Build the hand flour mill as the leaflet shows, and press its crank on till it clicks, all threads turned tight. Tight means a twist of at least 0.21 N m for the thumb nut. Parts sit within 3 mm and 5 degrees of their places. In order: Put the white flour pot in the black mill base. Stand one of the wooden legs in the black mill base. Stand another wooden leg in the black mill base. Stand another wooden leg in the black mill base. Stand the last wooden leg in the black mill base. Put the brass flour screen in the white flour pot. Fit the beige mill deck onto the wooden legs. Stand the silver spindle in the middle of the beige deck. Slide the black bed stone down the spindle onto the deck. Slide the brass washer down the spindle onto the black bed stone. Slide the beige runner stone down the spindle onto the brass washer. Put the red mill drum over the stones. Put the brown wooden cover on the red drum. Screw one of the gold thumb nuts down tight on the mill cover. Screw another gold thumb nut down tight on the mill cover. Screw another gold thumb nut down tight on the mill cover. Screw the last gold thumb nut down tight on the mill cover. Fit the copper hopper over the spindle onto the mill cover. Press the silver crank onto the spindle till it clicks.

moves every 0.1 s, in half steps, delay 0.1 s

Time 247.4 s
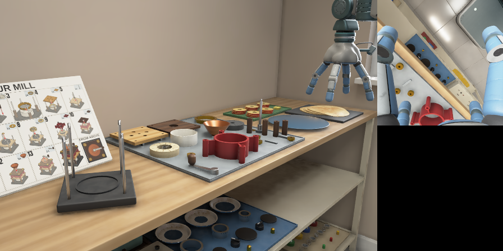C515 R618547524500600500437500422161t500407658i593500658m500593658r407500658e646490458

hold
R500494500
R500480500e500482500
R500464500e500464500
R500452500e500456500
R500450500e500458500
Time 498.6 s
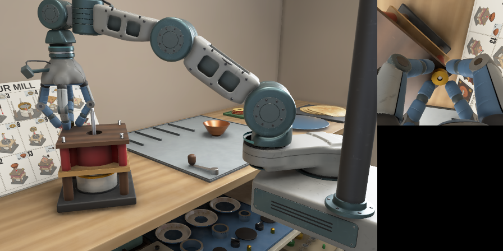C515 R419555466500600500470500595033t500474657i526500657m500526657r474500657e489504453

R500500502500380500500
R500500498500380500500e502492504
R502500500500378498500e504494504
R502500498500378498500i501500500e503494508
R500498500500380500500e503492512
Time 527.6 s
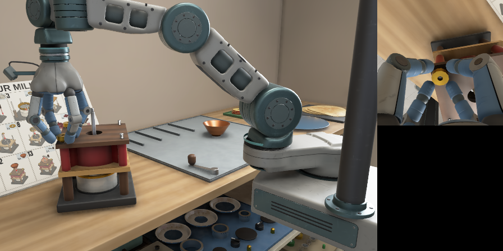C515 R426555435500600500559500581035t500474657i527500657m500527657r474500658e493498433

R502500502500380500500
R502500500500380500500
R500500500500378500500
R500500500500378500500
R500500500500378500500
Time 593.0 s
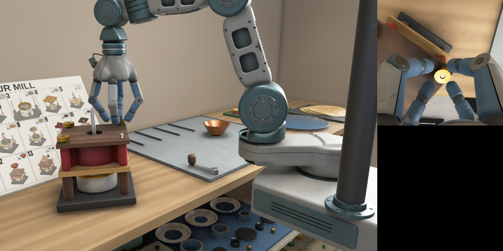C515 R449554473499600500600501509037t500473657i529500658m500528658r473500658e520480457

R504506502500394500500
R502502500500392500500t500501500
R500500500500392500500
R500500500500392500500
R500500500500392500500
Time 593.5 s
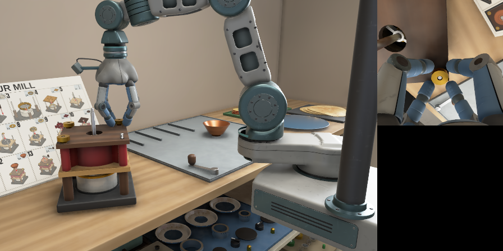C515 R450555473500600500551500586034t500474657i527500658m500527658r474500658e520480461

R500500498498392500500
R500500500498392500500
R500500502500392500500
R500500500500392500500
R500500500500416500500t500505500i495500500m500494500r505500500
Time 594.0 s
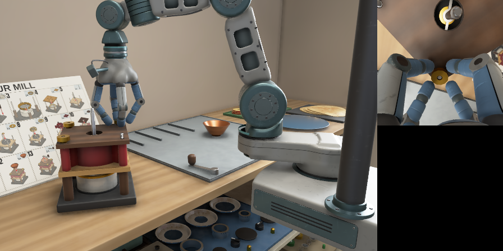C515 R450555473500600500454500589034t500474657i527500658m500527658r474500658e521480465

R500500500500458500500
Rt500505500i494500500m500494500r505500500
Rt500505500i494500500m500494500r505500500
Rt500499500i495500500m500494500r506500500
Rt500501500i499500500m500498500r501500500
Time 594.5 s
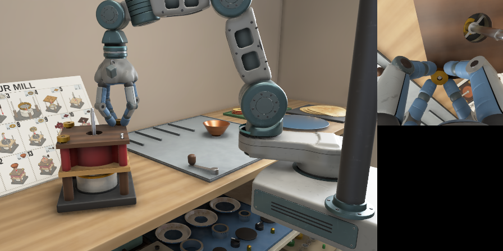C515 R450555473500600500424500565022t500479658i521500658m500520658r478500658e521480467

Rt500509496i487500493m500487493r513500493
R500502500t500516492i478500487m500478487r522500487
R500502500500512500500t500514493i480500489m500480488r520500489
R500500500500534500500t500514493i479500488m500478487r521500488
R500498500500550500500t500515492i477500486m500476485r524500486
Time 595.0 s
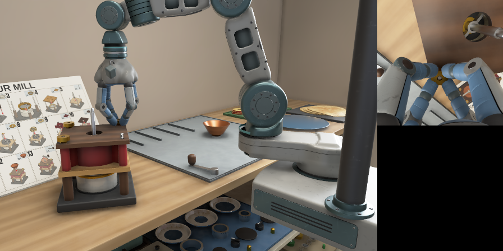C515 R450556473500600500427500568014t500483656i516500656m500516657r483500656e521480467

R500498500500554500500t500516492i476500485m500474484r525500485
R500498500500554500500t500518490i473500483m500472482r528500482
R500500500500556500500t500519489i471500481m500470480r530500480
R500500500500546500500
hold
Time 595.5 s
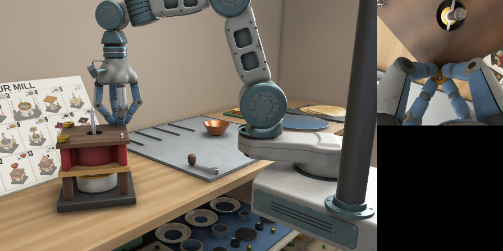C515 R450555473500600500465500594016t500482656i517500656m500517657r482500657e521480465

hold
hold
Rt500511495i484500491m500483491r517500491
R500500500500506500500t500501500i499500500m500499500r501500500
Rt500498500i501500500m500501500r498500500
Rt500497499i503500499m500503499r497500499
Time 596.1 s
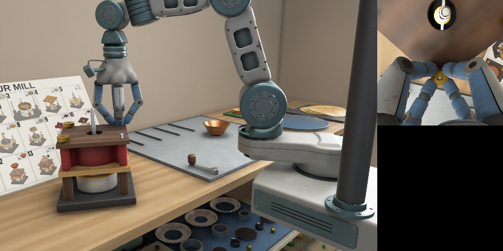C515 R450555473500600500473500596020t500480657i519500657m500519658r480500658e521480464

Rt500493499i508500499m500508499r494500499
Rt500492500i509500499m500509499r493500499
Ri507500500m500507500
Rt500498501m500502500r498500500
Ri500500501
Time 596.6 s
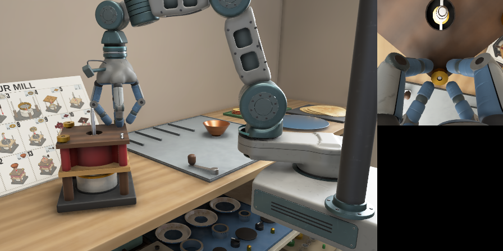C515 R450555473500600500475500597039t500471657i528500657m500529657r472500657e521480464

hold
hold
hold
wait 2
R502476500
R506454504
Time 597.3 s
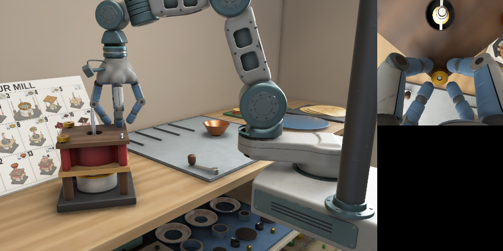C515 R450555473500600500475500597038t500471658i528500658m500529657r472500657e521480464

R527454520500506500500
R549468542500512500500
R570490557500518500500
R580510566500520500500
R583520568500520498500
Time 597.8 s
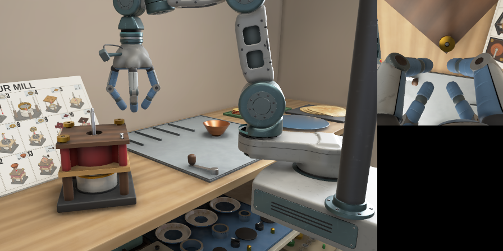C515 R461547482499600500485500599039t500471658i528500658m500529657r472500657e530477466

R583522568500520498500
R583522568500522498500
R583522568500522500500
R583522568500520500500
R583522568500520498500
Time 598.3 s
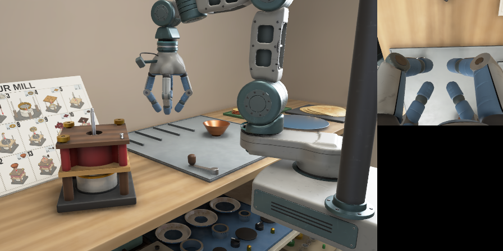C515 R484553501499600500505500600038t500471658i528500658m500529657r472500657e547476469

R583522568500522498500
R584520566500522498500
R586520564500520500500
R586522564500520500500
R588522562500520498500
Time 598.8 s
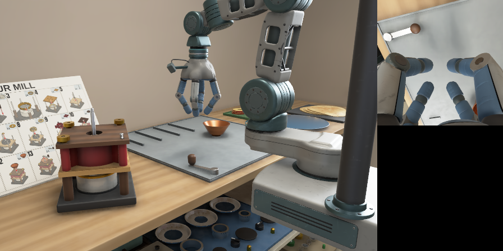C515 R507559519499600499524501597038t500471658i528500658m500529657r472500657e556477470

R588522560502522498500
R590522559502522498500
R590522557500520500500
R592522555500520500500
R595522551500522498500
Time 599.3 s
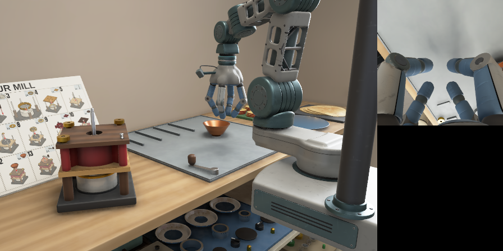C515 R531565535499600499542501591038t500471658i528500658m500529657r472500657e561477473

R595522547500522498500
R595522545502522500500
R599522543502520500500
R600520537500520498500e528498536
R600520535500520498500
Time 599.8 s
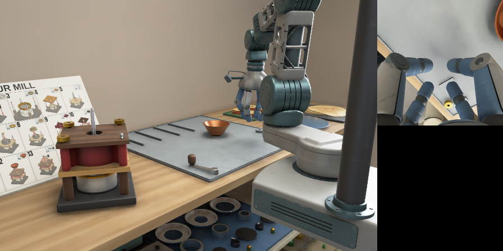C515 R557571547499600500559501581038t500471658i528500658m500529657r472500657e565477481

R602522533502520498500
R602522531502520500500
R602522531500522500500
R596524531500520498500
R582526528500516498500
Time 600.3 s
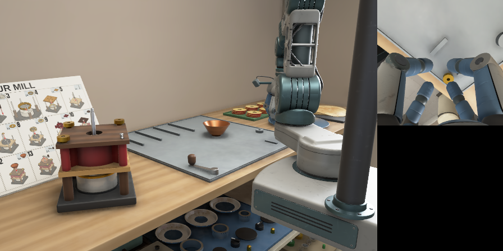C515 R584577556499600500574501568038t500471658i528500658m500529657r472500657e574476493

R553530518502510498500
R528534508502506500500
R508522501
hold
R498500500
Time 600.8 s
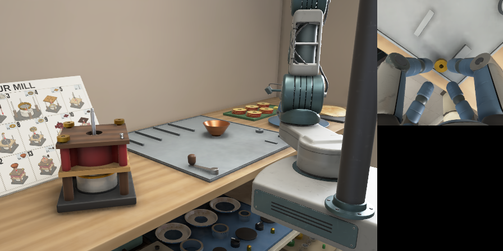C515 R594584560499600500578500562038t500471658i528500658m500529657r472500657e580477503

hold
R500504500
R500518502
R498532504
R498540504
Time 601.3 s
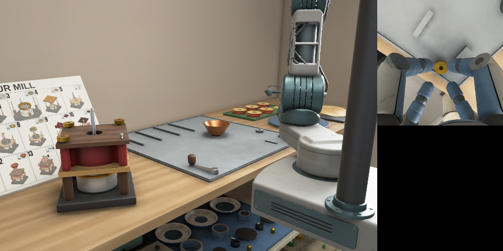C515 R594587560500600500578500563038t500471658i528500658m500529657r472500657e580477504

R500536502
R500522500
hold
hold
Rt500506500i494500500m500495500r504500500
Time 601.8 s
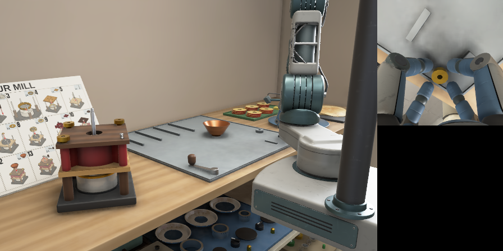C515 R594593560500600500578500563038t500471658i528500658m500529657r472500657e581478509

hold
Rm500495500r504500500
Rt500501500i499500500m500499500
R498500500t500504498i494500497m500495498r504500498
R490500499t500501500i499500500m500498500r502500500
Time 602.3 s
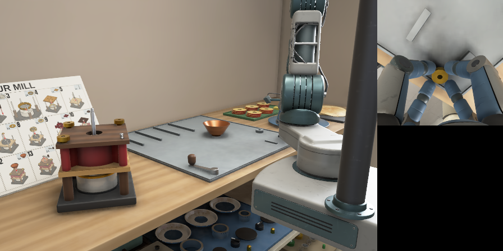C515 R594593560500600500578500563028t500477658i523500658m500524657r476500657e581478509

R480500499t500503499i495500498m500496498r503500499
R474500498m500497499
R472500498t500499501i502500501m500500501r501500501
R474500498t500498501
R476500498t500491501i510500501m500507501r494500501
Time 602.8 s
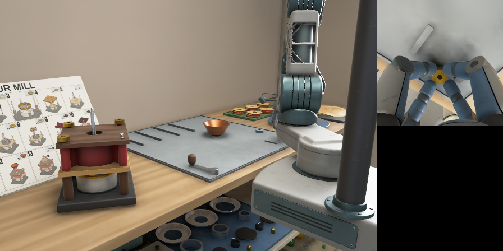C515 R588593560500600500578500563025t500479657i520500657m500522657r477500657e579478508

R486500499t500493500m500508500r493500500
Ri506500500m500508500r493500500
Rm500503500r497500500
R500496500m500499500r499500500
R500482500r501500500
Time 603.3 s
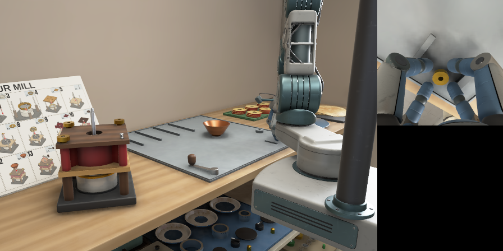C515 R586593560500600500578500563040t500472658i529500658m500530658r471500658e577478508

R500468500500502500500
R500468500500508500500
R500478500500514500500
R502488500498520500500
R502492500498522500500
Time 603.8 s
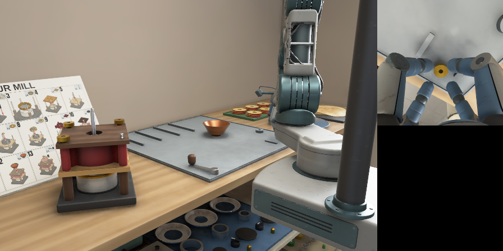C515 R586587560500600500582500557038t500471658i529500658m500528658r471500658e576477503

R502494500500526500500
R502492500500530500500
R502494500500530500500
R502496500500528498500
R502498500500524498500
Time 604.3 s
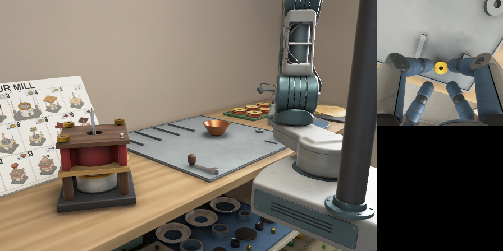C515 R586585560500600500594500534038t500471658i529500658m500528658r471500658e575477503

R500498500500516500500
R500500500500508500500
hold
hold
R500522500
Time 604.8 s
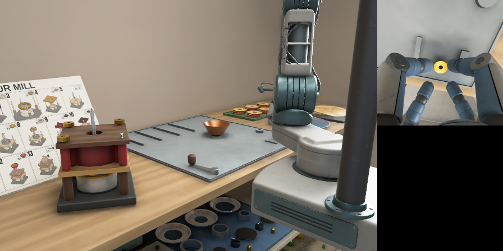C515 R587585560500600500597500524038t500471658i529500658m500528658r471500658e574477503

R502542502
R502548502
R502540500
R500524498
hold
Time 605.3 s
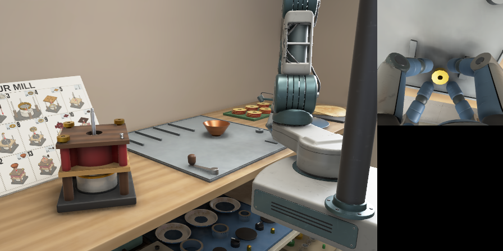C515 R587594560500600500597500524038t500471658i529500657m500528658r471500658e576478509

Rt500505500i495500500m500494500r505500500
hold
Rt500506500i495500500r506500500
Rt500506500i495500500m500493499r506500500
Rt500506500i495500500m500493499r506500500
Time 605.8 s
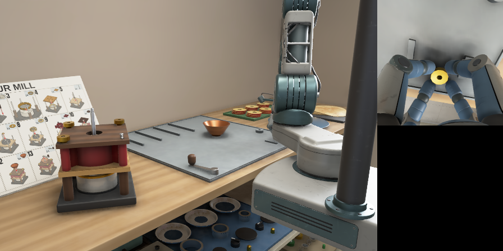C515 R587594560501600500597499524031t500476658i524500657m500526658r476500658e576479509

Rt500506500i495500500r506500500
Rt500501499i499500499m500498499r502500499
Rt500506497i491500496m500491496r509500496
Rt500511494i483500491m500483491r517500491
Rt500514492i478500488m500478488r522500487
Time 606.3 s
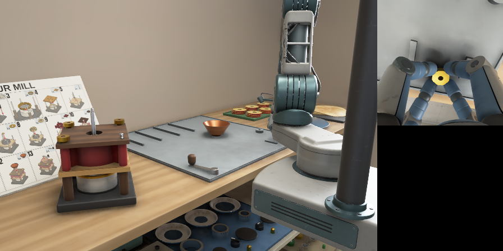C515 R587594560500600500597500524023t500480657i521500657m500522658r480500658e576479510

Rt500513493i479500489r522500488
Rm500479489
hold
hold
R496476502500498502500
R488454497500490502500
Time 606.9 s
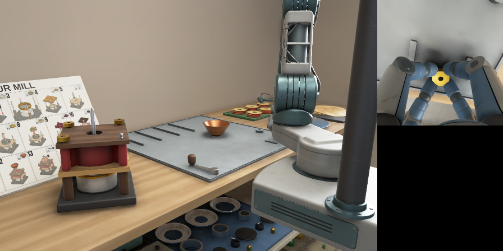C515 R587594560500600500597500524021t500481656i520500657m500521657r481500657e576479510

R459448481500458500500
R426456467500426500500
R407466459500408500500
R401472455500402500500
R399476455500400500500e490500443
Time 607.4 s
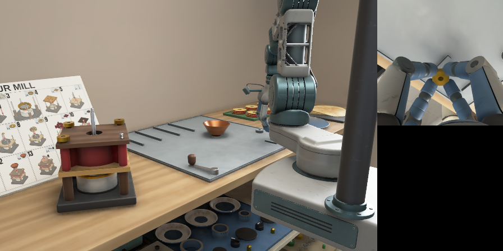C515 R570583553500600500569500572021t500481656i520500657m500521657r481500657e570476495

R399476455498400500500e499502454
R401476455498400500500
R401476453498400500500
R401476449498400502500
R404474447498398502500
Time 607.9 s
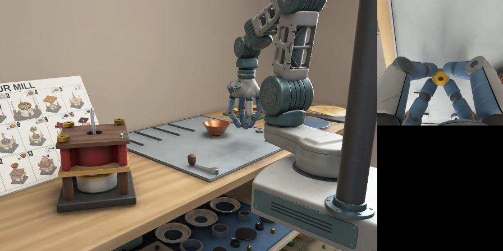C515 R544576540501600500483500598021t500481656i520500657m500521657r481500657e569477482

R408474443500396500500
R410476439500396500500
R412476434498396502500
R417474432498398502500
R419474428498398500500
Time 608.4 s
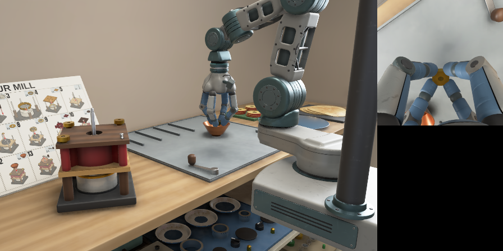C515 R519569523500600500409500541021t500481656i520500657m500521657r481500657e569477479

R421474424500396500500
R423476422500396502500
R427474421498396502500
R430474417498396500500
R432476415500396500500
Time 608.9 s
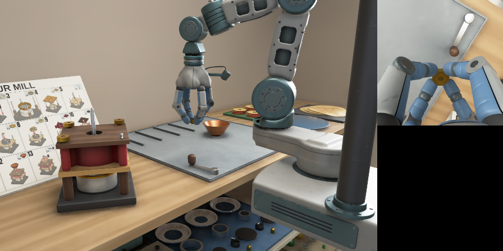C515 R499562502500600500415500448021t500482656i520500657m500521657r481500657e566477481

R434476413500398500500
R438474411498398500500
R438474409498398500500
R438476409498398502500
R438476409498398502500
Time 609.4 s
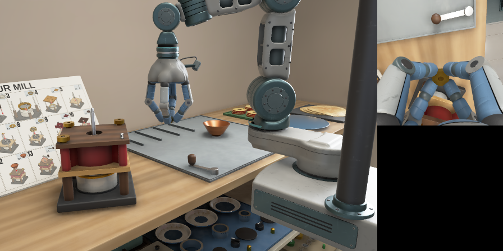C515 R481555478501600500494500400021t500482656i520500657m500521657r481500657e553476480

R438476409500398500500
R438476409500398500500
R438476409500400502500
R442476416498404502500
R447478422498412500500
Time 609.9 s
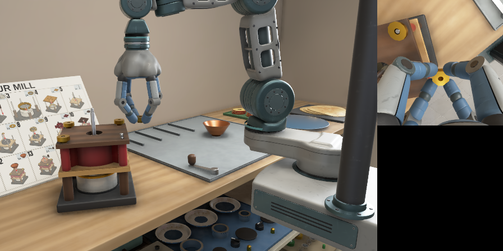C515 R465549454500600500577500436021t500482656i520500657m500521657r481500657e536477473

R458484439500430500500
R471488458500450502500
R487492479500474502500
Rt500511495i479500489
R500500500
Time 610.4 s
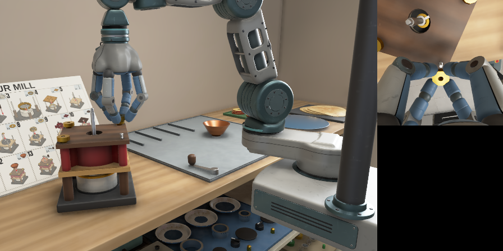C515 R457545442500600501598500479021t500481656i520500657m500521657r481500657e525480465

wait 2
R502504502
R502510502
R502512502
R500510502
R500510500
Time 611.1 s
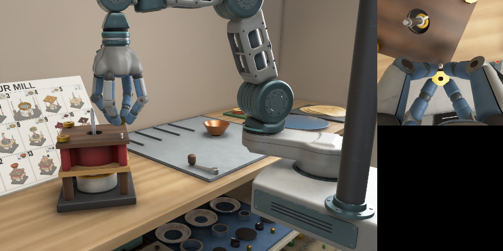C515 R457547442500600500598500479021t500481657i520500657m500521657r481500657e525480465

R500510500
R500510500
R500510500
R500510500
R500510500
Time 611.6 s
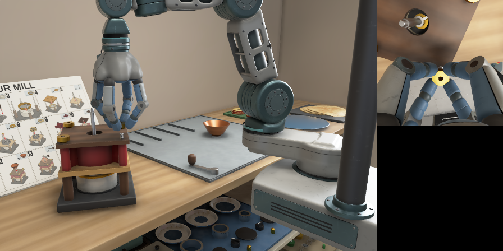C515 R457550442500600500598500479021t500481657i520500657m500521657r481500657e525480466

R502510500
R502510500
R500510500
R500510500
R500510500
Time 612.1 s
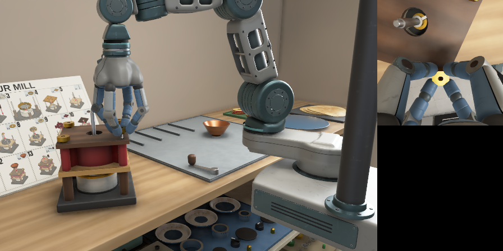C515 R457553442500600500598500479021t500481657i520500657m500521657r481500657e525481466

R500510500
R500508500
R500500500
hold
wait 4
R500500502500550500500
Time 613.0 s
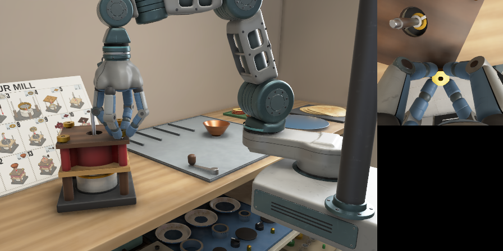C515 R457554442500600500598500479021t500481657i520500657m500521657r481500657e525481466

R500500502500600500500i480500489m500480490r520500489
R500500502500620500500
R502500502500622500500t500510496m500481491r519500490
R502500500500622500500i481500490
R500500500500622500500m500482491
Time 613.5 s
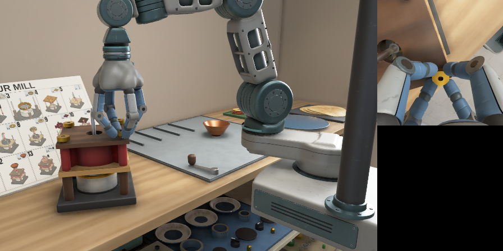C515 R457554442500600500552500415021t500481657i520500657m500521657r481500657e525480465

R500500500500620500500
R500500500500620500500
R500500500500622500500
R500500498500622500500
R500500498500622500500
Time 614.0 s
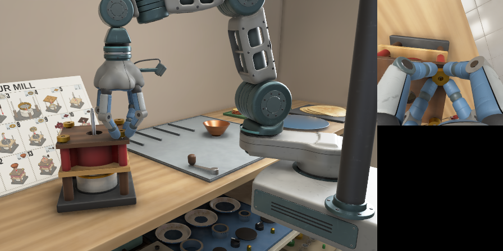C515 R457554442500600500446500416021t500481657i520500657m500521657r481500657e526479462

R500500498500622500500
R500500498500622500500
R498500498500620500500
R498500500500620500500
R498500500500622500500
